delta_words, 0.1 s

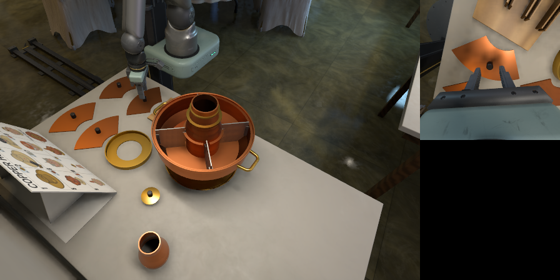R -237 703 779, 0 100 0, -3 0 -100, 42. Base. Camera 1456, 5 79 61, 100 -6 0

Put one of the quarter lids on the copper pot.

R down 4 tipaway 0 B500500500
